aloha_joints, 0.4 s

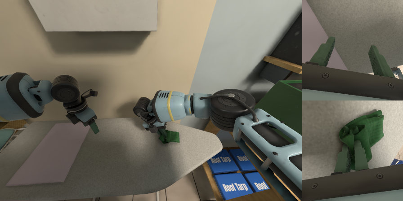R joints 107 -1 -111 73 -87 101 -93, 461 -54 898, -12 -50 -86, -21 -83 52, 9. L joints 120 60 -102 117 94 -86 27, 425 286 1003, 0 0 -100, -49 -87 0, 66. Torso joints 464. Base. Head 2 40. Camera 161 3 1392, 76 2 -64, 3 -100 0
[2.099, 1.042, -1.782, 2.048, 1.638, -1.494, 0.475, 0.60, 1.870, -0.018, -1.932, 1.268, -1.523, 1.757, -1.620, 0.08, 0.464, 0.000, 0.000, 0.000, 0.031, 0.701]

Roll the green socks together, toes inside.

[2.099, 1.044, -1.782, 2.048, 1.638, -1.493, 0.475, 0.60, 1.922, 0.307, -1.831, 1.649, -1.576, 1.448, -1.595, 0.04, 0.464, 0.000, 0.000, 0.000, 0.031, 0.701]
